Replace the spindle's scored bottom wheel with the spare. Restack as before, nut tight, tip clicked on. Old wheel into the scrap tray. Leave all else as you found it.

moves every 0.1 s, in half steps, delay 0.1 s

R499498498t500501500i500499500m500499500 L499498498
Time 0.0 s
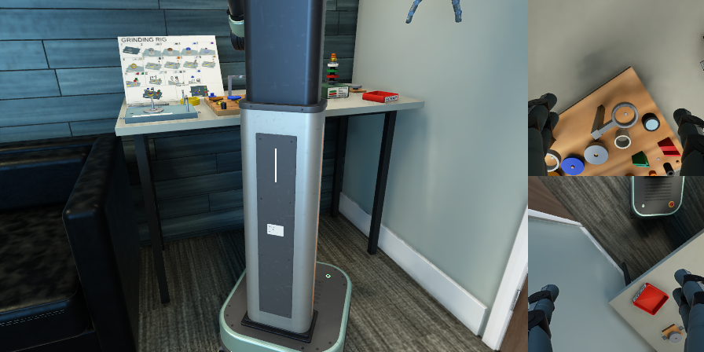C523 R639492552500600500406500534126t500425646i512574647m488574647e642386487 L510535638500600500594500466126t500575645i512426647m488426647e485504567

Rt500509500i500491500m500491500
R497496497t500512500i500488500m500488500
R497494497t500511500i500489500m500489500
Rt500508499i500490499m500490499
Rt500506500i500489500m500489500
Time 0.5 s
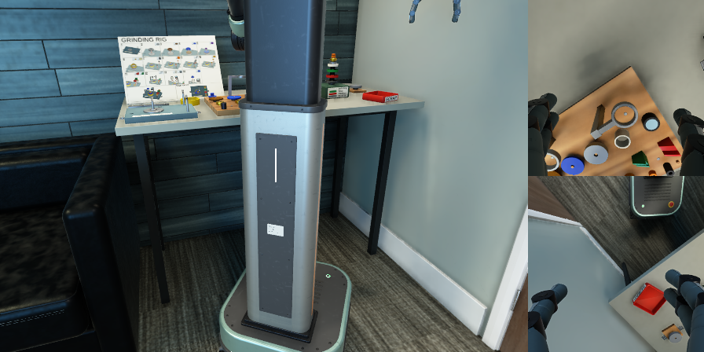C523 R639491552500600500406500534108t500437646i512562647m488562647e642386486 L510535638500600500594500466126t500575645i512426647m488426647e485504567

Rt500506500i500489500m500489500
Rt500506500i500488500m500488500
Rt500507500i500489500m500489500
Rt500508500i500489500m500489500
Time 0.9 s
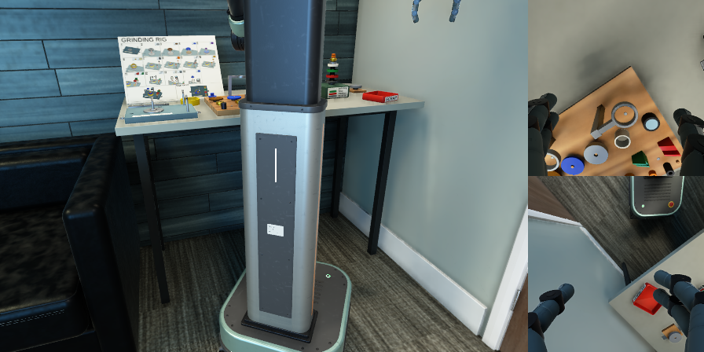C523 R639491552500600500406500534088t500444646i512549647m488549647e642386486 L510535638500600500594500466126t500575645i512426647m488426647e485504567

R497496495t500508500i500488500m500488500
Rt500509500i500488500m500488500
Rt500509500i500488500m500488500
R497498497t500509500i500488500m500488500
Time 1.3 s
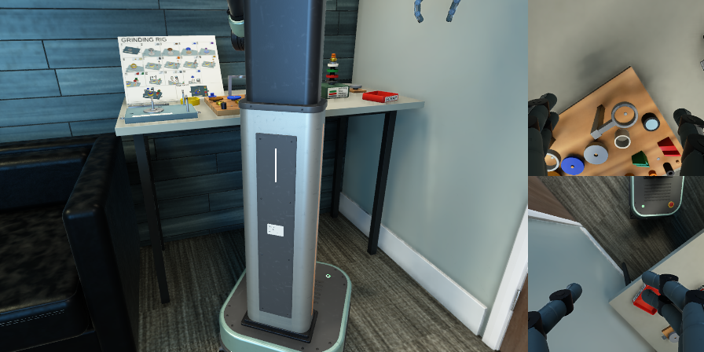C523 R639491551500600500406500534064t500454646i512535647m488535647e642387486 L510535638500600500594500466126t500575645i512426647m488426647e485504567

Rt500511500i500489500m500489500
Rt500512500i500494500m500494500
Rt500512500i500496500m500496500
R499490498t500509500e498490506 L498490499e499490502
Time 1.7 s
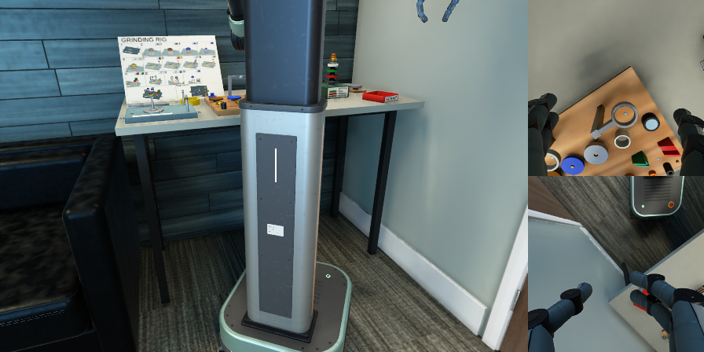C523 R639491551500600500406500534039t500466646i512523647m488523647e642386486 L510535638500600500594500466126t500575645i512426647m488426647e485504567

R499476498t500510497i500491497m500491497e498476506 L498478499e499476502
R497462497t500504500i500499500m500499500e498462506 L496462499e499462502
R497450497t500508498i500495499m500495499e497454503 L497450497e501456502
R497444497t500516495i500490497m500490497e496452501 L497444497e503454505
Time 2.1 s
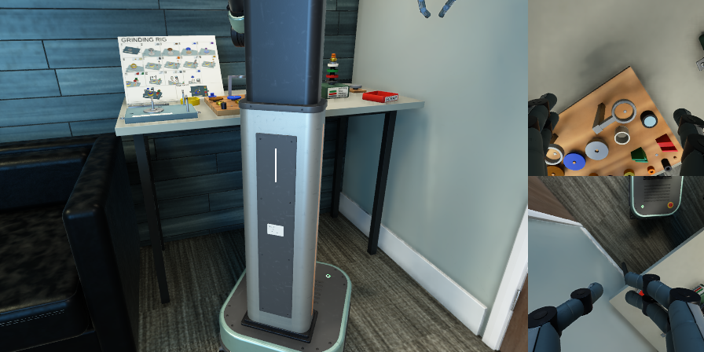C523 R639487551500600500406500534023t500477645i512517646m488517646e642382486 L510531638500600500594500466126t500575645i512426647m488426647e485499567

R499450498t500500501i500503501m500503501e495454503 L499450498e501456504
R499456498t500495502e498456506 L498456499e501456502
R499456498i500508502m500508502e498456506 L498458499e501456502
R498458499e498456506 L498458499e501456502
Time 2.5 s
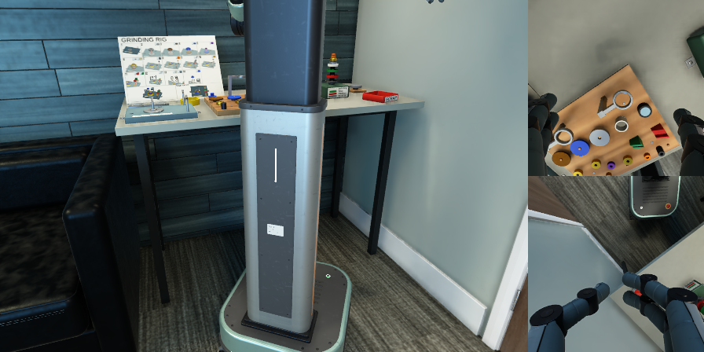C523 R639476551500600500406500534018t500482645i512517646m488517646e641373485 L510520638500600500594500466126t500575645i512426647m488426647e485490568

R499458498e498456506 L499456498e501456502
R497458497e498456506 L499456498e499456502
R497454497e498454506 L499456498e499456502
R497460497e500458508 L496462499e500458500
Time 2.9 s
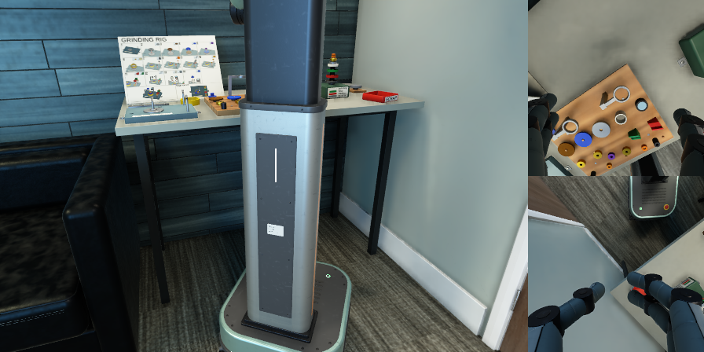C523 R639467551500600500406500534025t500479645i512521647m488521647e641364485 L510511638500600500594500466126t500575645i512426647m488426647e485481568

R497474497e503466511 L496474499e499464498
R499488498
hold
L499500498
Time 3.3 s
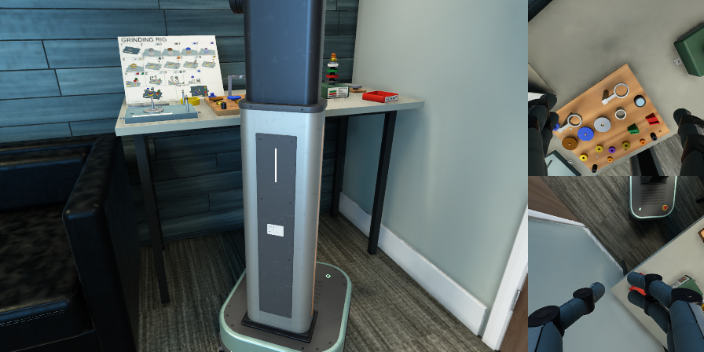C523 R639462551500600500406500534025t500479645i512521647m488521647e642357486 L510506638500600500594500466126t500575645i512426647m488426647e485474567

hold
hold
hold
hold
R499496498
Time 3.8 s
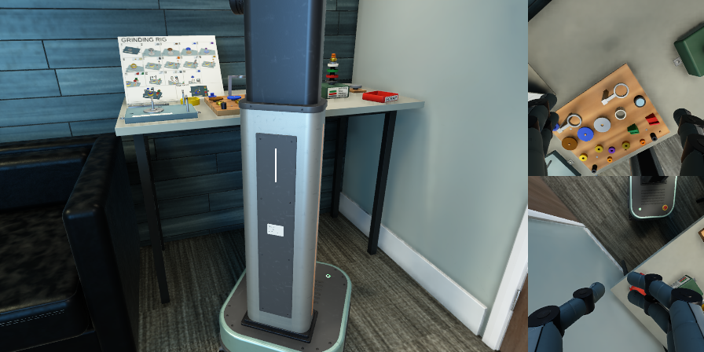C523 R639462551500600500406500534025t500479645i512521647m488521647e642357486 L510506638500600500594500466126t500575645i512426647m488426647e485474567

R503498497502498501500
R509498497
R514498496502496499500
R516498496505496497500
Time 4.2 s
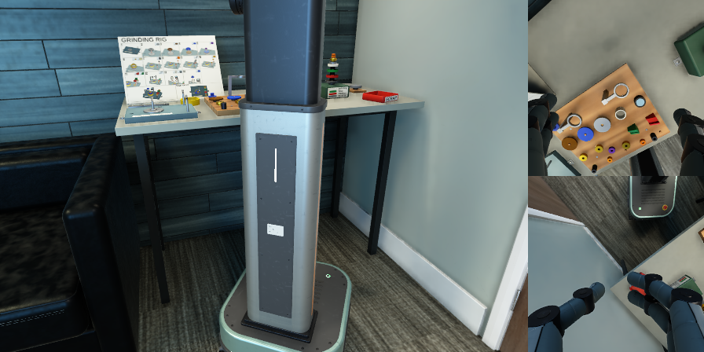C523 R641462551500600501405499533025t500479645i512521647m488521647e643359484 L510506638500600500594500466126t500575645i512426647m488426647e485474567

R516500496504496499500
R520502496504496499500
R524502497505496497500
R526504495505494497500
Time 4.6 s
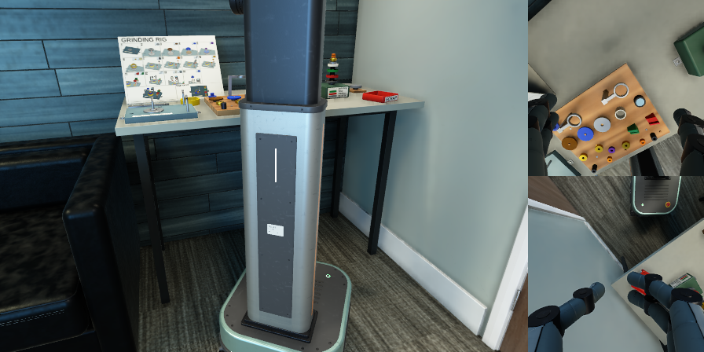C523 R645462551500600504404499530025t500479645i512521647m488521647e648365479 L510506638500600500594500466126t500575645i512426647m488426647e485474567

R528506496507494498500
R531508495507496498500
R531510495507496496500
R533514495506496495500
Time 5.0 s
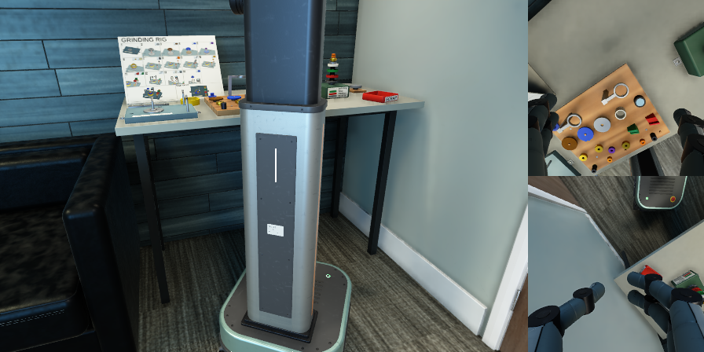C523 R652464551501600509403499526025t500479645i512521647m488521647e653376472 L510506638500600500594500466126t500575645i512426647m488426647e485474567

R533518495506496495500
R531522495506496495500
R528524496507498496500
R530528497506500493500
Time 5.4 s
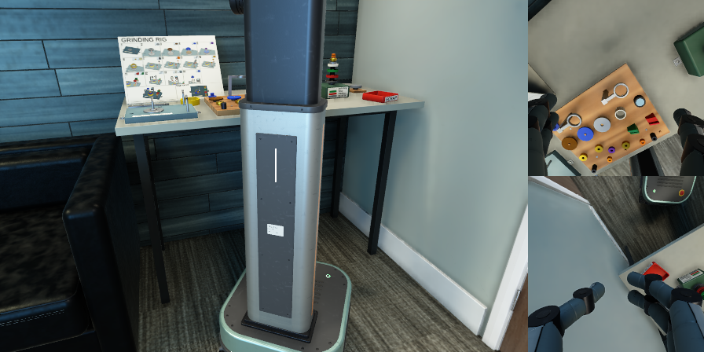C523 R659469551504599514403500523025t500479645i512521647m488521647e658391466 L510506638500600500594500466126t500575645i512426647m488426647e485474567

R528532498506500493500e502578486
R522534496504500495500e500590485
R517536499503502497500e495598490
R515540500503502497500e490598497
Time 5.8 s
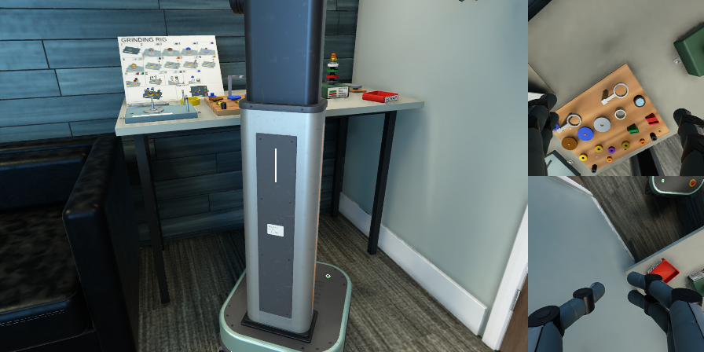C523 R666476552507598518403502523025t500479645i512521647m488521647e659410462 L511506638500600500594500466126t500575645i512426647m488426647e485474567

R510542503503504497500
R505542504501504496500
R498544506501504498500
R493542508501504498500
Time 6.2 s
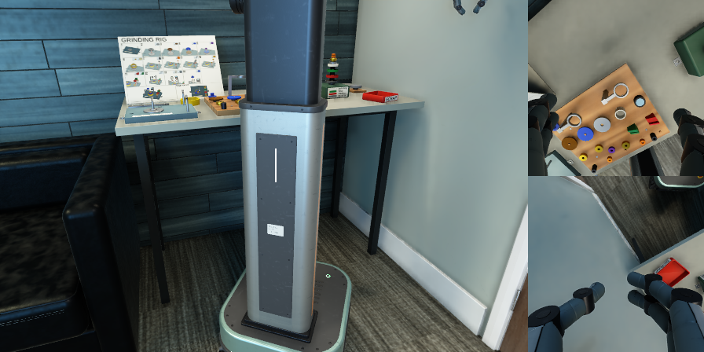C523 R668486553509598519403504526025t500479645i512521647m488521647e656431462 L511506638500600500594500466126t500575645i512426647m488426647e485474567

R488542511498504499500
R482544511498504499500
R477542514498504501500
R475538513498504501500
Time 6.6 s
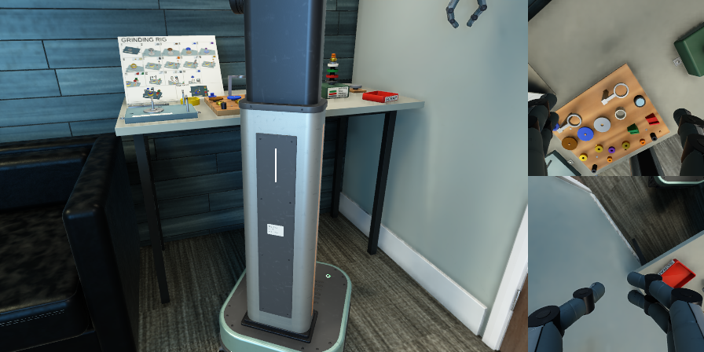C523 R666496556509598518404504528025t500479645i512521647m488521647e650449467 L510506638500600500594500466126t500575645i512426647m488426647e485474567

R472534517498504501500
R470530516496502501500
R468528515495502503500
R466524515497502503500
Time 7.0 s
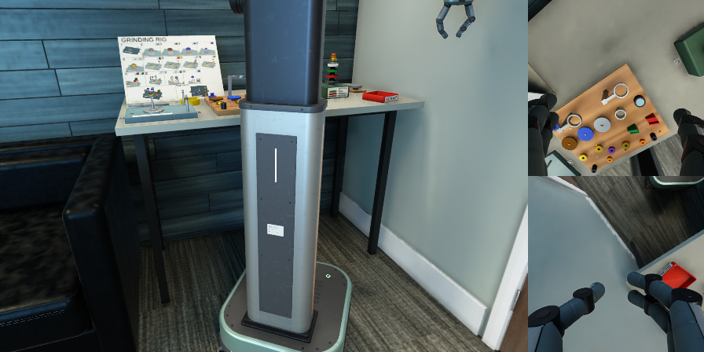C523 R661504560508599515405503530025t500479645i512521647m488521647e641463474 L510506638500600500594500466126t500575645i512426647m488426647e485474567

R467520513497502503500
R469516512497502503500
R472514510497502503500
R472512510497500503500
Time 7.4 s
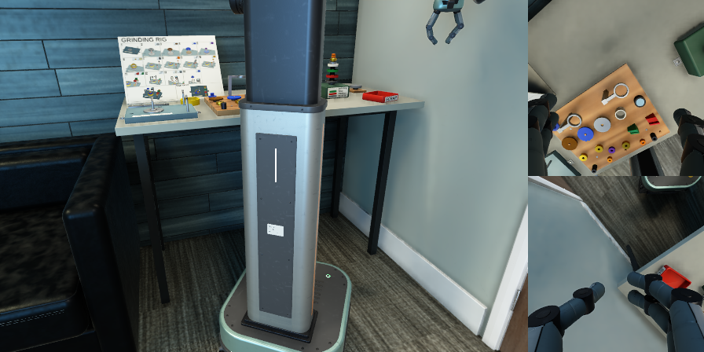C523 R654509563505599512405501532025t500479645i512521647m488521647e633471480 L510506638500600500594500466126t500575645i512426647m488426647e485474567

R476510510498500501500
R481506507498500501500
R484504504
R489502501
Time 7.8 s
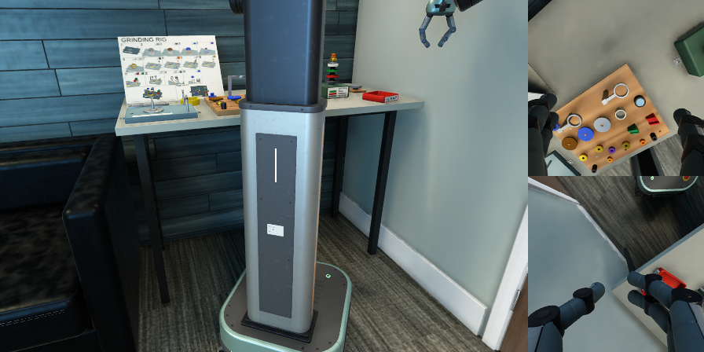C523 R650511565504599510405500532025t500479645i512521647m488521647e628475485 L510506638500600500594500466126t500575645i512426647m488426647e485474567

hold
hold
hold
R498498499 B500499502
B500497509
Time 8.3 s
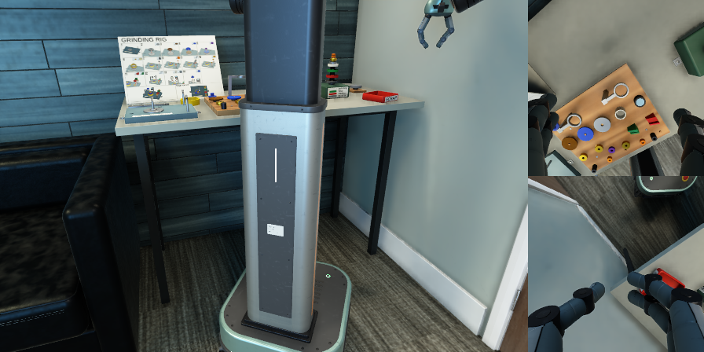C523 R649511565503599510405500532025t500479645i512521647m488521647e627476485 L510506638500600500594500466126t500575645i512426647m488426647e485474567

B500494520
B499490531
B499486541
B500484550
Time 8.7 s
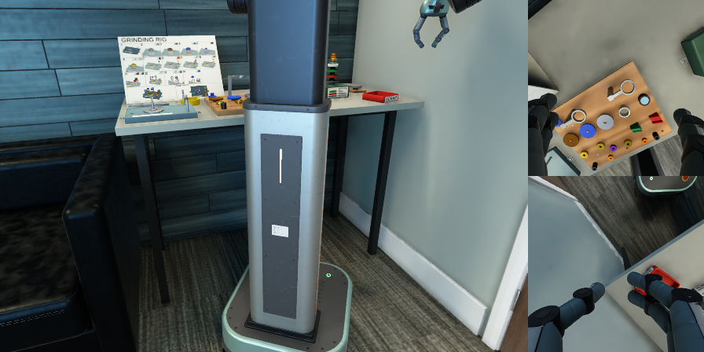C523 R646511571503599510404500527025t500479645i512521647m488521647e629476490 L504506637500600500596500471126t500575645i512426647m488426647e483474564

B500481559
B500479565
B500477572
B500476577
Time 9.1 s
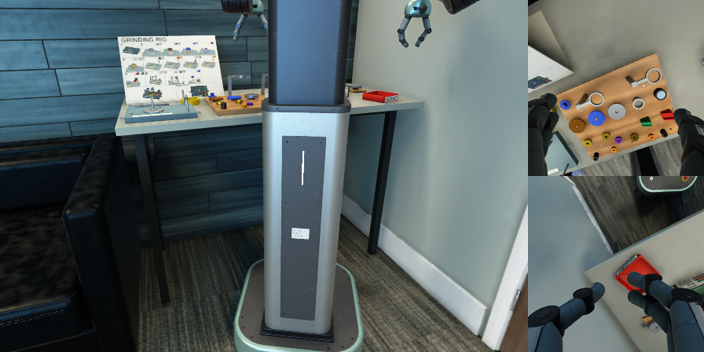C523 R638511589501599511401500510025t500479645i512521647m488521647e634476506 L487506629500600500599500488126t500575645i512426647m488426647e478474555

B500475579
B500474581
B500474580
B500474579
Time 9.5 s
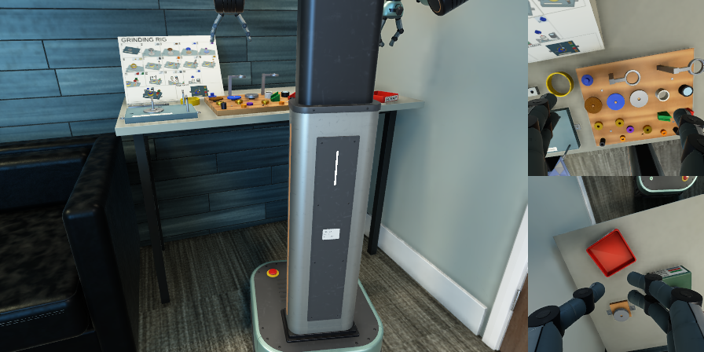C523 R621511610499599511401500487025t500479645i512521647m488521647e636476529 L464506615500600500599500511126t500575645i512426647m488426647e473474540

B500475577
B500477573
B500479567
B500481560
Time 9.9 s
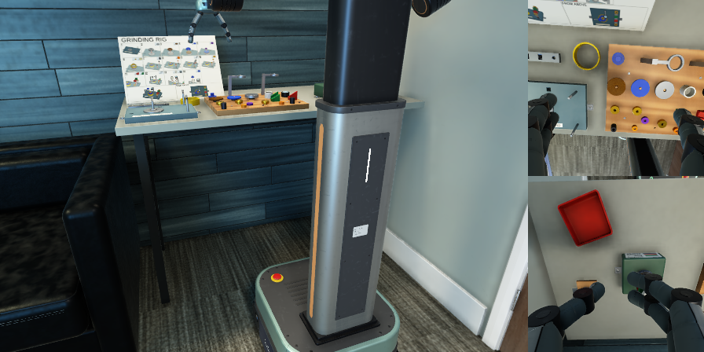C523 R600511627496599510406500465025t500479645i512521647m488521647e633476551 L447506596500600500594500534126t500575645i512426647m488426647e472474525

B500483552
B500486543
B500489534
B499493523
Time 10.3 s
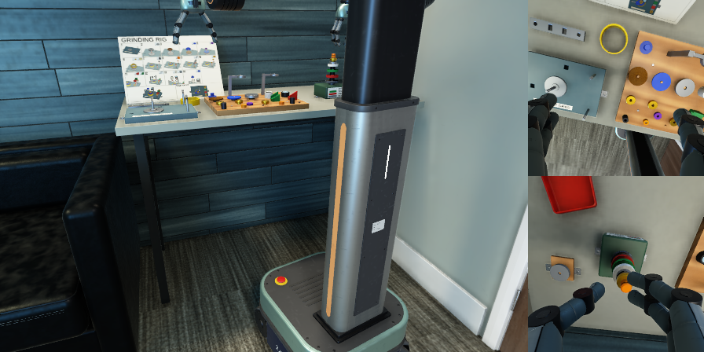C523 R583511636495599509413500450025t500479645i512521647m488521647e628476566 L437506580500600500588500548126t500575645i512426647m488426647e473474514

B499496513
R499496496
hold
hold
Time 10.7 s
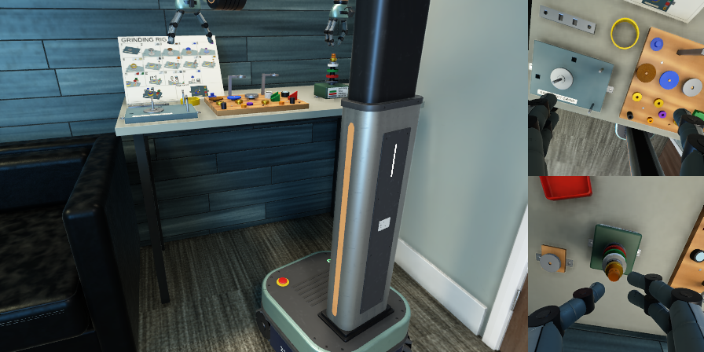C523 R578511638494599509416500446025t500479645i512521647m488521647e626476570 L435506576500600500585500552126t500575645i512426647m488426647e474474511

hold
hold
R502518509488502498500t500502500i500498500m500498500
R503538518478502497500t500510497i500492498m500492498
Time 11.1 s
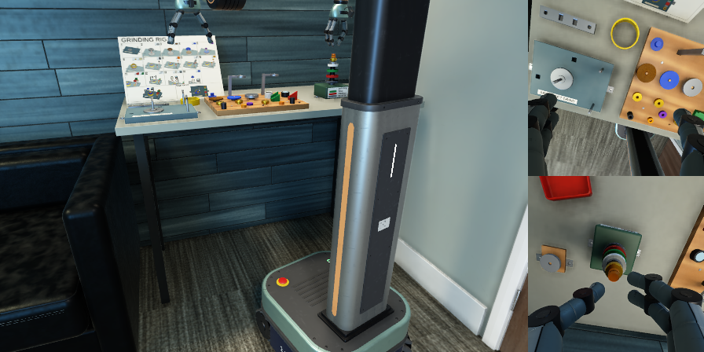C523 R578511638494599509416500446025t500479645i512521647m488521647e626476570 L435506576500600500585500552126t500575645i512426647m488426647e474474511

R500546515482502499500t500502499i500498499m500498499
R500544506492500500500t500510496i500491497m500491497
R500532500t500497502i500502501m500502501
R503518497t500505499i500496499m500496499
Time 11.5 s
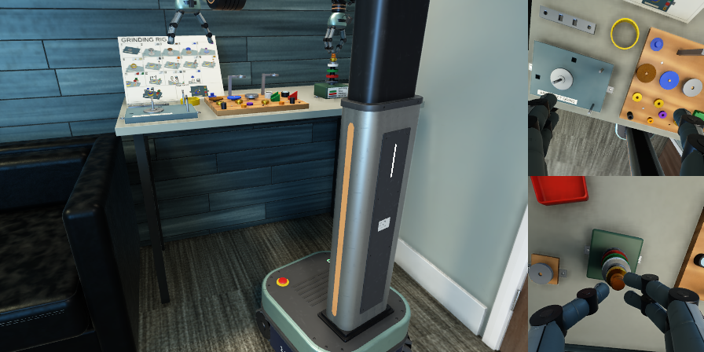C523 R578521641495600497415494447014t500485643i512516645m488516645e619476574 L434506576500600500585500552126t500575645i512426647m488426647e474474511

R504510495t500504499m500497499
R501510496t500497501i500502501m500502501
Rt500494502i500503502m500503502
Rt500493503i500504502m500504502
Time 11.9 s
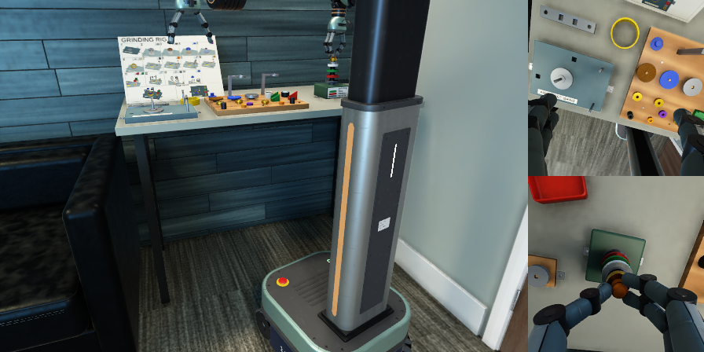C523 R579524641495600497415494447010t500487643i512514645m488514645e619477573 L435506575500600500585500552126t500575645i512426647m488426647e474474511

Rt500502501i500498501m500499501
Ri500496501m500502501
Rt500506500
Rt500505500i500501500m500502500
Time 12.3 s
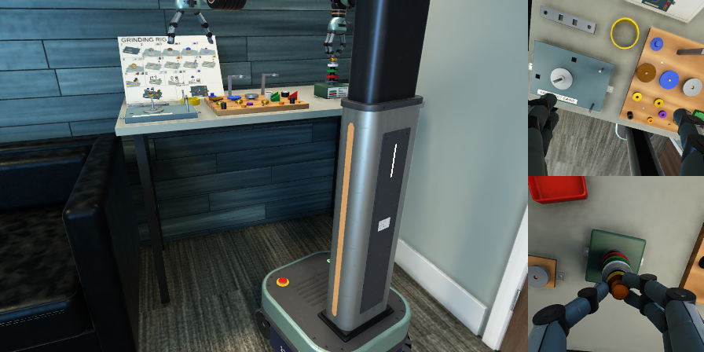C523 R579524641495600497415494447014t500484646i512515647m488515646e619477573 L435506576500600500585500552126t500575645i512426647m488426647e474474511

Rt500505500
Rt500509496i500492497m500492497
R501502498t500516491i500484494m500484494
Rt500523486i500479491m500478491
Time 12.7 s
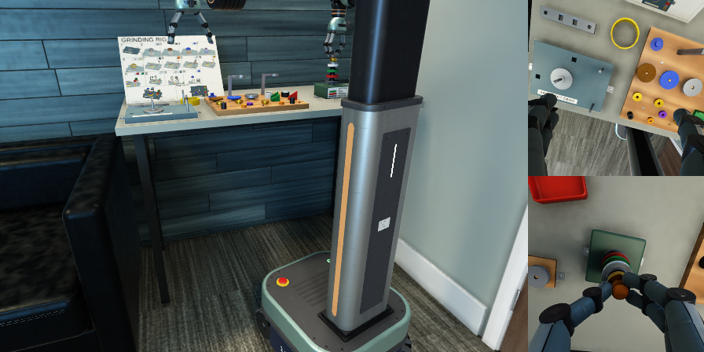C523 R579524641495600497415494447011t500488646i512514646m488518647e619477573 L435506576500600500585500552126t500575645i512426647m488426647e474474511

Ri500482492
Ri500484493
hold
hold
R501498498500500500500
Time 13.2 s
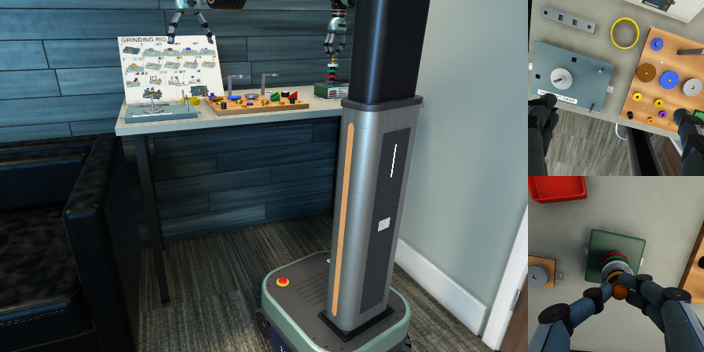C523 R579524641495600497415494447007t500490644i512510646m488517646e619477573 L435506576500600500585500552126t500575645i512426647m488426647e474474511

hold
Rt500521488m500485494
hold
Rt500513494i500490496m500491497
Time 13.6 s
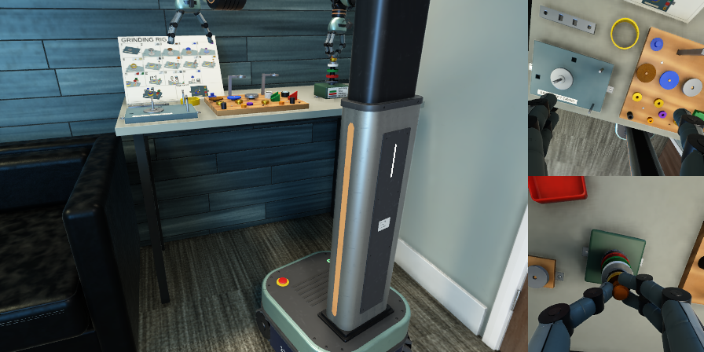C523 R579524641495600497415494447005t500490644i512511645m488513645e619477573 L435506576500600500585500552126t500575645i512426647m488426647e474474511

Rt500502499i500498499m500498499
Rt500499500i500501500m500501500
Rt500498500i500502500m500502500
Rt500497500i500503500m500503500
Rt500494500i500505500m500505500
Rt500493500i500507500m500506500
Ri500507501m500503501
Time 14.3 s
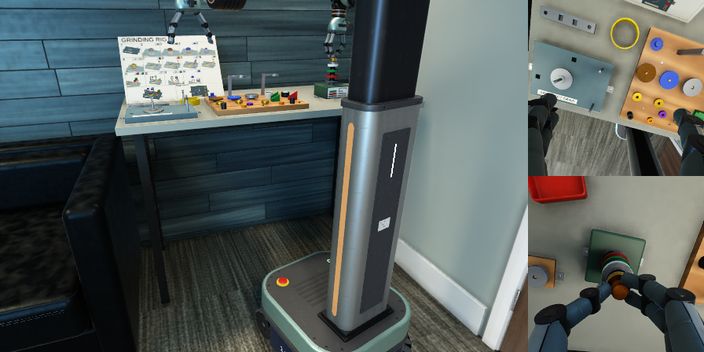C523 R579524641495600497415494447014t500485645i512514646m488517646e619477573 L435506576500600500585500552126t500575645i512426647m488426647e474474511

Ri500503501m500500501
Rt500499501
Rm500499500
hold
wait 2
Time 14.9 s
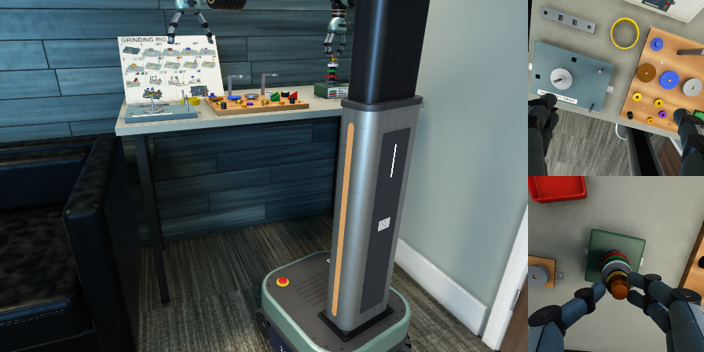C523 R579524641495600497415494447023t500480646i512520647m488519647e619477573 L435506576500600500585500552126t500575645i512426647m488426647e474474511

R499496498501500498500
hold
R499498498
hold
Rt500506500i500495500m500495500
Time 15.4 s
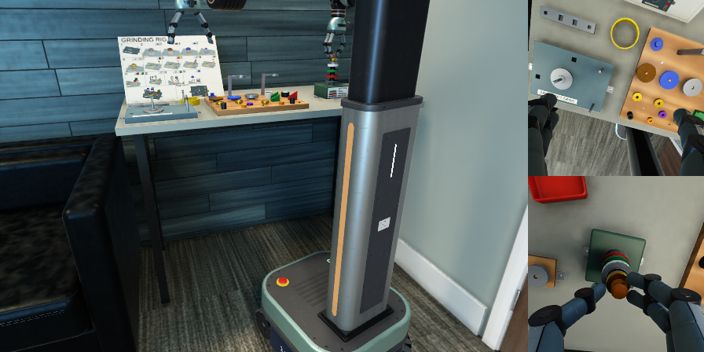C523 R578524641496600497415495447023t500480646i512520647m488519646e619477573 L435506576500600500585500552126t500575645i512426647m488426647e474474511

hold
Rt500506500i500495500m500495500
Rt500506500i500499500m500500499
Rt500506500m500501500
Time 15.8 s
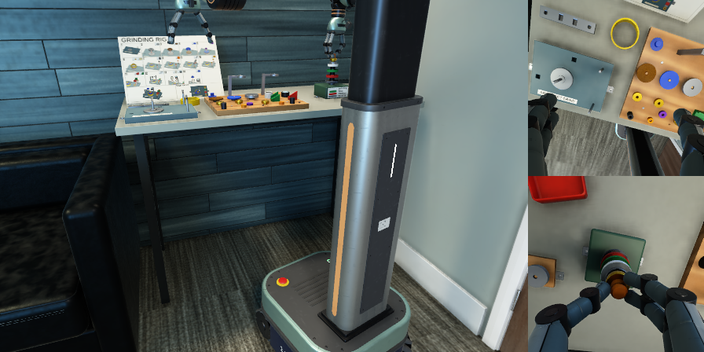C523 R578524641495600497415495447014t500486646i512516647m488516647e619477573 L435506576500600500585500552126t500575645i512426647m488426647e474474511

Rt500502499i500498499m500498499
Rt500510495i500490496m500491497
Rt500518490i500483493m500483494
Rt500524486i500478490m500479491
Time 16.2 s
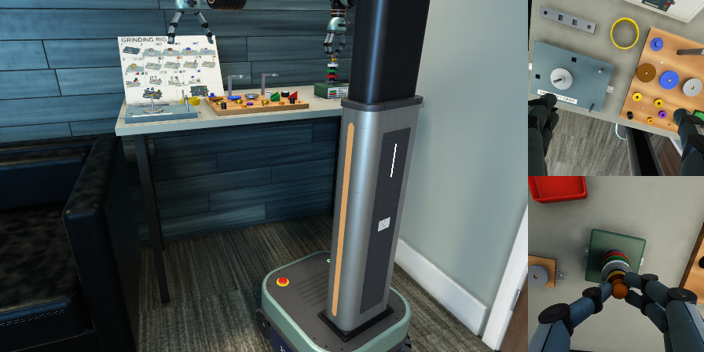C523 R578524641495600497415495447011t500488645i512517647m488517646e619477573 L435506576500600500585500552126t500575645i512426647m488426647e474474511

Ri500478491
Ri500477490m500486494
hold
hold
